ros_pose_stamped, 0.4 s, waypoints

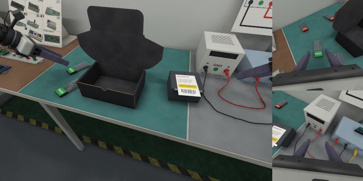R 569 -365 111, 59 14 -79, 23 -97 0, 68. L 632 409 83, 51 -41 -76, -62 -78 0, 68. Base. Head 6 46. Camera 150 9 411, 70 8 -71, 11 -99 0
right_pose: {position: {x: 0.5695, y: -0.3655, z: 0.1112}, orientation: {x: -0.940, y: -0.111, z: -0.320, w: 0.039}}
right_gripper: {position: 0.0683}
left_pose: {position: {x: 0.6321, y: 0.4093, z: 0.0827}, orientation: {x: 0.885, y: -0.307, z: 0.329, w: 0.116}}
left_gripper: {position: 0.0677}
base: {forward: 0.0000, left: 0.0000, turn_left: 0.000}
head: {pan: 0.113, tilt: 0.795}

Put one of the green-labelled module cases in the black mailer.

right_pose: {position: {x: 0.5694, y: -0.3653, z: 0.1114}, orientation: {x: -0.940, y: -0.111, z: -0.320, w: 0.039}}
left_pose: {position: {x: 0.6756, y: 0.3748, z: 0.0191}, orientation: {x: 0.885, y: -0.306, z: 0.331, w: 0.116}}
